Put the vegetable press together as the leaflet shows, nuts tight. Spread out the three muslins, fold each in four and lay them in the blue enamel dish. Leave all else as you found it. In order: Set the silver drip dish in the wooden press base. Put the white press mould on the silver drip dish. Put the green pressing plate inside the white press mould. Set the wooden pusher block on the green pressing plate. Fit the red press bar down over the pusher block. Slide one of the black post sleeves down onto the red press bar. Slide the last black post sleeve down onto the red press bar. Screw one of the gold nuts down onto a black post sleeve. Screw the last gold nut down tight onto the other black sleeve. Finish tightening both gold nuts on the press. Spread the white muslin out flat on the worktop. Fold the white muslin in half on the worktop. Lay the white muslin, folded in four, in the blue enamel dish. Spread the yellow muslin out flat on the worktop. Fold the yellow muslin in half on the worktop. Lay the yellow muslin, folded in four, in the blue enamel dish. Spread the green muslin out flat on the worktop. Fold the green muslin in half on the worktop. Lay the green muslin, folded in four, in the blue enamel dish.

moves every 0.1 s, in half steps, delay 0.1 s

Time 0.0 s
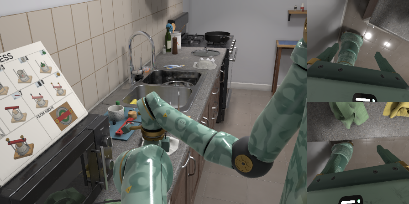C523 R496638434500600499513501599110e551593389 L495624344501600500514500599110e503569272

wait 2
B500498500
B500495500
B499493499
B499491499
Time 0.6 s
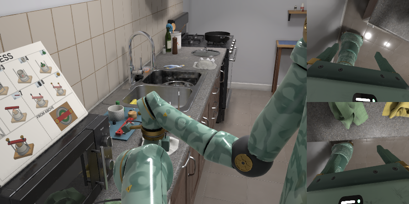C523 R496638436500600499513501599110e552593391 L495624345501600500514500599110e503569274

B499488499
B499486499
R500500500 B498484499
B498482499
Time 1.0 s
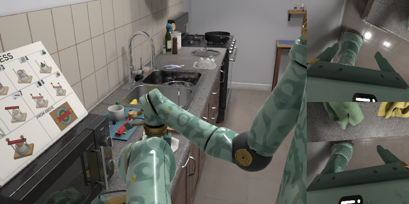C523 R498638442500600499514501599110e553593397 L496624351501600500514500599110e505569280

B498480499
B498478499
B498476498
B498473498
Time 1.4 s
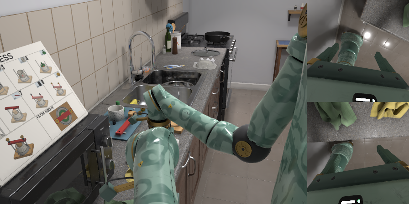C523 R500638450500600499514501599110e555593403 L498624359501600500514500599110e506569286

B497471498
B497469498
L502498501 B497468498
B497466498
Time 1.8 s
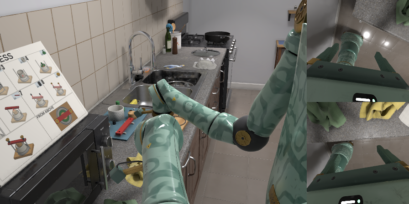C523 R504638463500600499514501599110e558593415 L502624372501600500515500599110e509569299

B497464498
B497463498
B496461497
B496460497
